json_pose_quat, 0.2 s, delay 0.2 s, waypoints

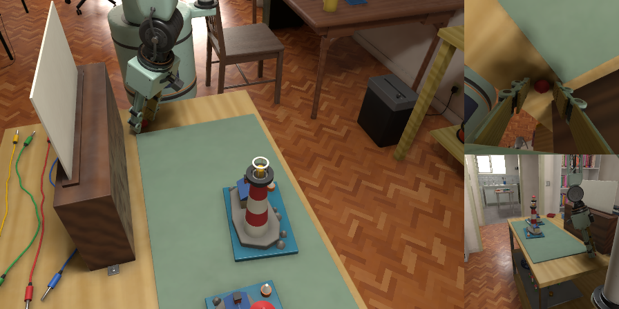R 393 -89 31, -26 -26 -93, 71 -71 0, 55. Camera 1282 -59 696, -69 20 -69, 27 96 0
{"arm": {"position": [0.393, -0.089, 0.031], "rotation": [0.072, 0.907, 0.376, -0.176], "gripper": 0.055}}

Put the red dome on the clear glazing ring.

{"arm": {"position": [0.394, -0.089, 0.032], "rotation": [0.073, 0.907, 0.376, -0.175], "gripper": 0.032}}
